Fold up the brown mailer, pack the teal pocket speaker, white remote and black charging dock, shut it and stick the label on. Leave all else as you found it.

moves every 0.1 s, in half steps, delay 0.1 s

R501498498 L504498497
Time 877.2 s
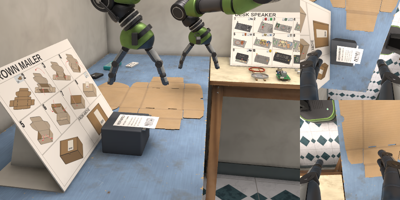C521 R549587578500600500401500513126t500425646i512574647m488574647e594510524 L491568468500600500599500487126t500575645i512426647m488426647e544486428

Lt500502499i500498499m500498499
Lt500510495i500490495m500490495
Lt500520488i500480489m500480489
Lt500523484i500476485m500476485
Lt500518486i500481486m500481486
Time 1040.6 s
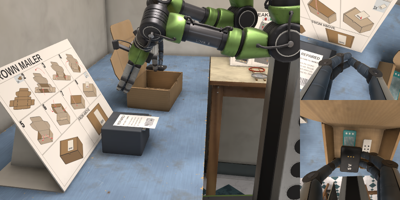C521 R505579545500600500514500599043t500471644i512533646m488528646e589542583 L479582492458591499498500600000t500503644i512495646m488495646e588542469

R504536500
R504564500
R503584499
R503598499
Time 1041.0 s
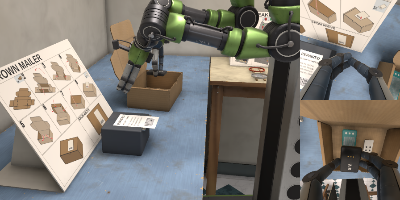C521 R505587545500600500514500599043t500471644i512533646m488528646e591541584 L479582492458591499498500600000t500503644i512495646m488495646e588542469

R503600499
R502584501
R502560501
R502538501t500526491i500476493m500474491
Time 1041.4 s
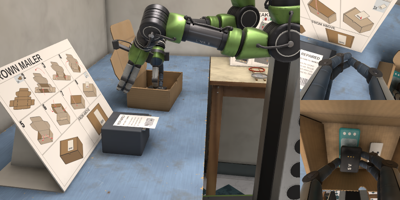C521 R505602545500600500514500599043t500471644i512533646m488528646e591541584 L479582492458591499498500600000t500503644i512495646m488495646e588542469

R503524499t500520494i500482495m500480494
R503514499t500507499i500494499m500493499
Rt500499500i500501500m500501500
Rt500498500i500502500m500502500
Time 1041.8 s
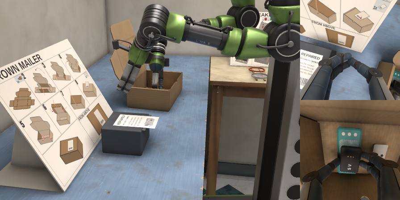C521 R505605545500600500514500599046t500469644i512534646m488530646e591541584 L479582492458591499498500600000t500503644i512495646m488495646e588542469

Rt500497500i500503500m500503500
Rt500496500i500504500m500504500
R502502501t500491501i500507500m500510500
Rt500492501i500504500m500508500
Rt500492501i500501500
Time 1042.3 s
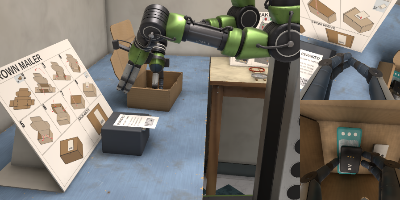C521 R505605545500600500514500599061t500461645i512540646m488538647e591541584 L479582492458591499498500600000t500503644i512495646m488495646e588542469

Rt500497500
Rt500499500
Rt500501500
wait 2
R503478499
R503452499
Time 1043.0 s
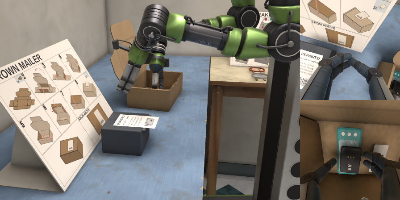C521 R505605545500600500514500599063t500459645i512540646m488539646e591541584 L479582492458591499498500600000t500503644i512495646m488495646e588542469

R502418501
R502396501501500503500
R503402504501496512500
R506422510501492523500
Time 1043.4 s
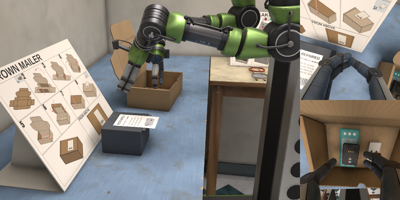C521 R505590545498600500513500599063t500459645i512540646m488539646e592541584 L479582492458591499498500600000t500503644i512495646m488495646e588542469

R508452518502488535500
R509470525502484542500
R509482530503484545500
R509486534503484545500
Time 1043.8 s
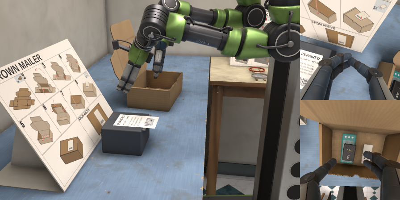C521 R506584548480598500506501600063t500459645i512540646m488539646e603538587 L479582492458591499498500600000t500503644i512495646m488495646e588542469

R507488529502486539500
R506490523502490530500
R504494514501494519500
hold
